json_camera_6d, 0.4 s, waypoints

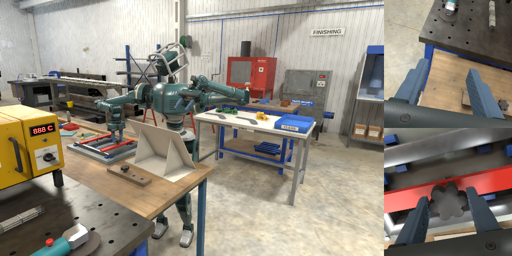R -499 80 1565, -1 96 28, 56 -22 80, 46. L -49 -91 1104, -45 71 -55, -86 -17 48, 49. Base. Camera 619, 2 -96 -28
{"right": {"position": [-0.499, 0.080, 1.565], "rotation": [-0.826, -0.165, 0.538, 0.563, -0.224, 0.796], "gripper": 0.046}, "left": {"position": [-0.049, -0.091, 1.104], "rotation": [-0.245, -0.687, -0.684, -0.858, -0.174, 0.483], "gripper": 0.049}, "base": [0.000, 0.000, 0.000]}

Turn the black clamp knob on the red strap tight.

{"right": {"position": [-0.499, 0.080, 1.565], "rotation": [-0.827, -0.165, 0.537, 0.562, -0.224, 0.796], "gripper": 0.058}, "left": {"position": [-0.049, -0.091, 1.104], "rotation": [-0.246, -0.687, -0.684, -0.858, -0.174, 0.483], "gripper": 0.049}, "base": [0.000, 0.000, 0.000]}
